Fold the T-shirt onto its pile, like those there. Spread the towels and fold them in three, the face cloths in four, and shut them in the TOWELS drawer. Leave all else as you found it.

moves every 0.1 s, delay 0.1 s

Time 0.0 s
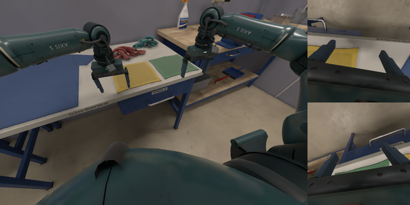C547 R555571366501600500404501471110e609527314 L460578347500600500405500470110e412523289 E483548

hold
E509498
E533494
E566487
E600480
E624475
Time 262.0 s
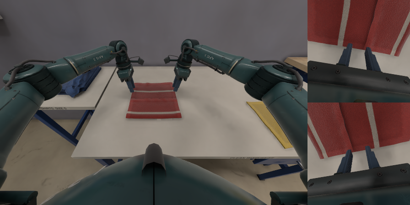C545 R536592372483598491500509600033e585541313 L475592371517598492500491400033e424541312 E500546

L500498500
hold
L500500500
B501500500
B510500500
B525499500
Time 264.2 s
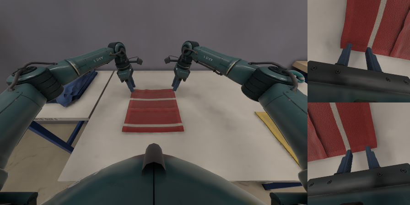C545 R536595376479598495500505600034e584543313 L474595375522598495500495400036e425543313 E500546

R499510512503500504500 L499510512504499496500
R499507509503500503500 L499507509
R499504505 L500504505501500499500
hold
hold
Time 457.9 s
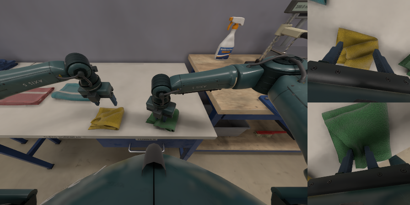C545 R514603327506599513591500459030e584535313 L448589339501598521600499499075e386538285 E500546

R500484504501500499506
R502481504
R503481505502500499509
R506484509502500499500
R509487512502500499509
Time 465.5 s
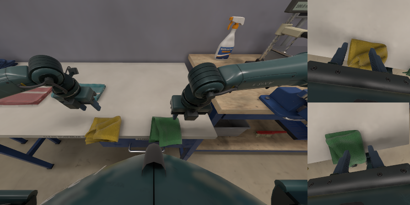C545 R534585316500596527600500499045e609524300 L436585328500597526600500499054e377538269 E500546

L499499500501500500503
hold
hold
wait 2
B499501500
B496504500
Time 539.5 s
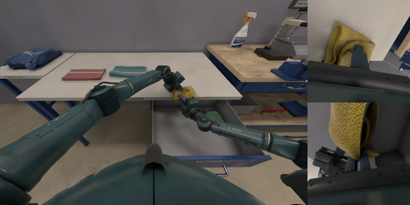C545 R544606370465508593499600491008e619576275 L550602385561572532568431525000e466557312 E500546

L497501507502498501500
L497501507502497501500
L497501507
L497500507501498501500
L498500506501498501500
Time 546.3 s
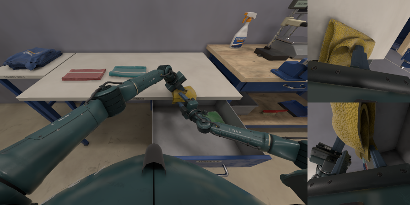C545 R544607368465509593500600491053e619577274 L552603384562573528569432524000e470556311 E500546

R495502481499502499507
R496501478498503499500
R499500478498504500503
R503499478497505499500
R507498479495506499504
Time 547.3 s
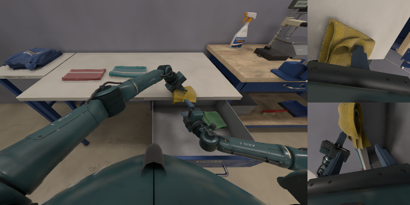C545 R549606348483520597501598480079e625574267 L552603384562573528569432524000e470556311 E500546

R519497498498504499500
R515498499498503499500
R511499500
R505499501500501500500
hold
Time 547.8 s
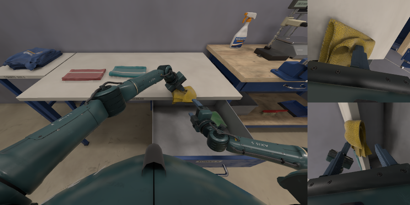C545 R558604347490524596501597476079e629569264 L552603384562573528569432524000e470556311 E500546

R500500500
hold
R501500501
R500501505
R500502510499501500500
R501503515498501500500
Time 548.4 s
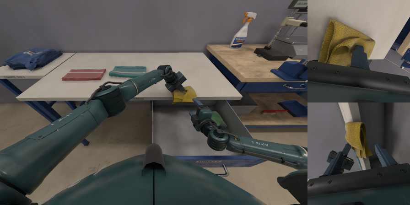C545 R558604349491524597500597476079e629569264 L552603384562573528569432524000e470556311 E500546

R501504519498501500500
R501506523497502500500
R501506525497502499500
R501505524497501499500
R501504521498501500500
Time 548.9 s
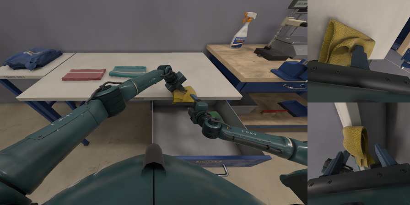C545 R559607360494529596501596471079e625572270 L552603384562573528569432524000e470556311 E500546

R501504517498501500500
R501503512499501500476e496499509
R501501506
R500500502500500500460
R500499501499500500465
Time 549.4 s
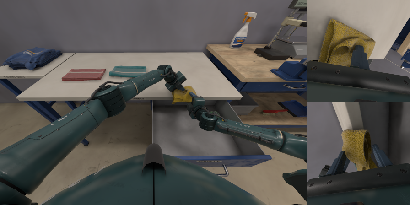C545 R560607367496530595500595470063e623572274 L552602384562573528569432524000e470556311 E500546

R500498501
hold
hold
R500500500500500500490
R500500500500500500490
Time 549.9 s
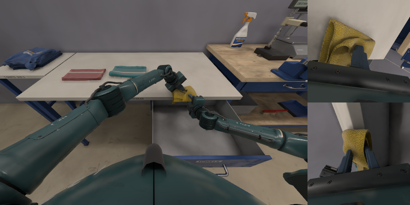C545 R559607367496531595500595469028e623571275 L552602384562573528569432524000e470556311 E500546

R500500500500500500490
R500500500500500500490
R500500500500500500493
R500500500500500500493
R500500500500500500495
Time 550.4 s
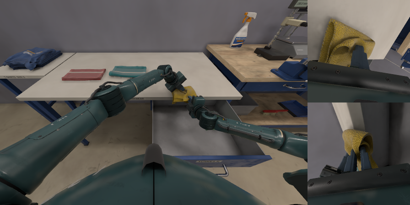C545 R559607367496531595500595469006e623571275 L552602384562573528569432524000e470556311 E500546

hold
hold
hold
R500501500500500500490
hold
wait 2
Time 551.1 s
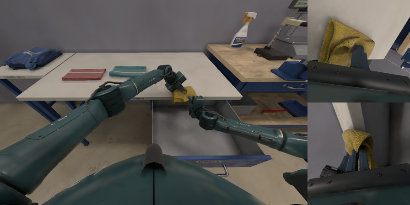C545 R559607367496531595500595469005e623571275 L552602384562573528569432524000e470556311 E500546

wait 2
R500500500500500500510
R500500500501500500516
R500501499502500500500
R500502498503500500529
R501501497503500500500
R501501496504500500536 L500502501
R501501494505500500500
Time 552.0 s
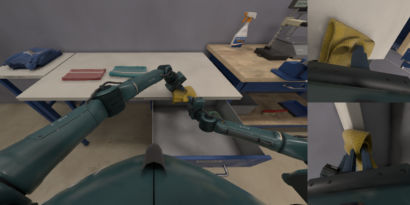C545 R559607366496527596500596473019e623572274 L552602384562573528569432524000e470556311 E500546

R500502491505500500531 L500501500
R500501491506500500500
R500501491506500500526
R501502492505500500500
R501502494505500500521
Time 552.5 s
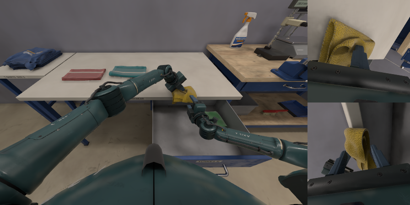C545 R559608362495517598500598483064e623575270 L552602384562573528569432524000e470556311 E500546

R501503495505500500500
R500503497506500500509
R500504502506501500500
R500503506506501500500
R500502508504500500500
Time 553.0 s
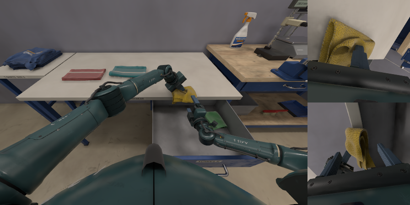C545 R560609360496507600500600493090e622578268 L552602384562573528569432524000e470556311 E500546

R500501507
hold
hold
hold
R500501503
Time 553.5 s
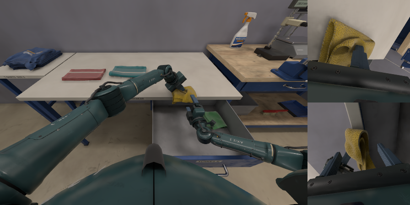C545 R559609362496504600500600496090e620580269 L552602384562573528569432524000e470556311 E500546

R500501506
R500500509
R500500511
R500500513501500500500
R500500513
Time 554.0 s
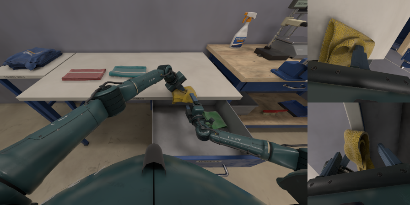C545 R559609367496504600500600496090e619580271 L552602384562573528569432524000e470556311 E500546

R500500510
R500500507500500500482
R500499503
R500498501499500500467
R501497500
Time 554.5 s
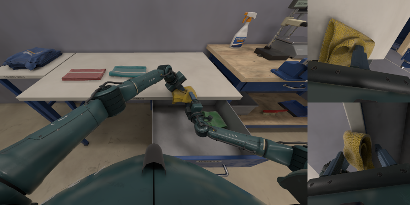C545 R559609370496503600500600497073e617581273 L552602384562573528569432524000e470556311 E500546

R500496499498500500469e503494502
R500496498498500500500
R500497498497500500490 L500502500
R500498498497500500490
R500497498498500500490
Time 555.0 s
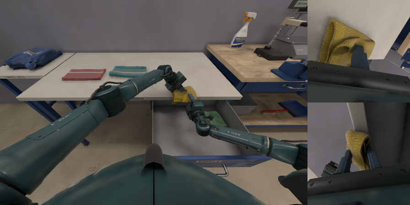C545 R560607370496507600500600493038e619578273 L552603384562573528569432524000e470556311 E500546

R501498499499500500490
R500499499500500500490
R500500499500500500490
R500500500500500500490
R501500500500500500490
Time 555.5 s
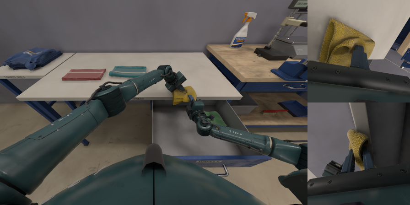C545 R560607369496508600500600492018e620578273 L552603384562573528569432524000e471556311 E500546

R500500500500500500491
R500501500500500500493
R500501500500500500493
R500501500500500500494
R500500500500500500494
R500500500500500500494
L499498500
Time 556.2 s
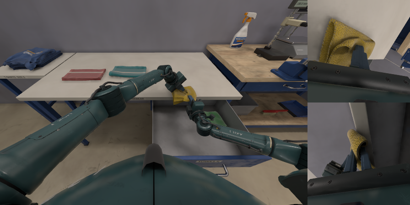C545 R560607369496508600500600492011e620578273 L552603384562573528569432524000e470556311 E500546

L498492500
L495483499499500500510
L491474498499500500507
R501498500499500500500 L485470496500500502507
R501495499498501500500 L479471493500501503500
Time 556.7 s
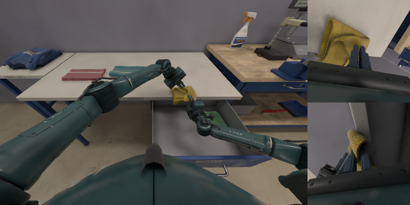C545 R560607369496508600500600492011e620578273 L549594383562573527569432525006e465554313 E500546

R501490498496501500500 L473473490501501505504
R501486497494501500500 L469475489501502507500
R502484496492501500500 L467479487501503509504
R503484495491501500500 L466482486501503510500
R504485493490501499500 L464485485502502510504
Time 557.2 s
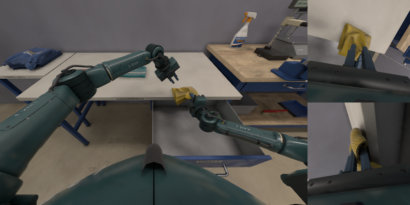C545 R561600367498519598500598481010e622573273 L534581377553580528578441521016e447546316 E500546

R504487493489501499500 L462487485502502510500
R505490492488500500500 L461490485501502509504
R507493490486500500500 L461492486500502508500
R509495488485500500500 L462494486500502508504
R511495486484500499500 L461494485501502508500
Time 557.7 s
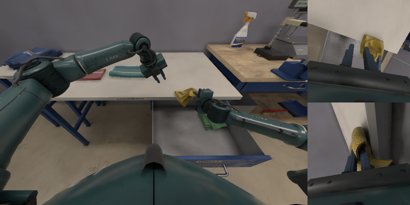C545 R564594363499540591500591460010e627564273 L513575369540587528587454517028e430539314 E500546

R514496485483500499500 L461495485501502507503
R515496484482500500500 L462495486500501507500
R515497483482500500500 L463496487500501507503
R515498482482499500500 L465497487500502506500
R516499482481499500500 L465498488500502506503
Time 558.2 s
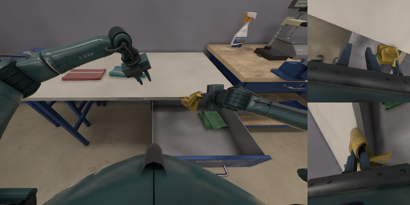C545 R572592354499567575500575433010e632554269 L493572362530591529593465514034e414536309 E500546

R516498482481500500500 L467498488501501506500
R516499482482500500500 L467498487501501506503
R515500481482500500500 L467499487500502506500
R515501481482500499500 L466500487500502507503
R515502480482500499500 L467500486501502507500
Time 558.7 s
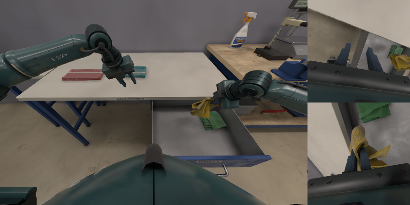C545 R580591345499587549500549413009e635547266 L475571355521593530596475511043e402534301 E500546

R515504479482500500500 L468501486501502506503
R515506479481500500500 L467502487501502506500
R515509479481500500500e501494500 L468502487501502507503
R516511478481500500500e501496499 L469502487501502507500
R516512477482500499500 L470503487501502506500
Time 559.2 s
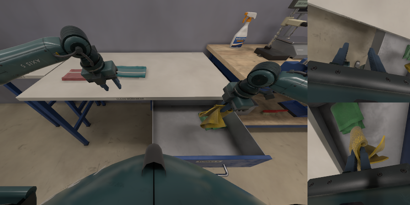C545 R588595333499598518501518402009e635545265 L457572347510594531599487506049e391534291 E500546

R515514476482500499500 L470504487501502506500
R514514477483500500500 L472505487501502506505
R514514478484500500500 L475505488501502506500
R512512481486500500500 L480504491501502505500
R509509486489500500500 L485503493500502503500
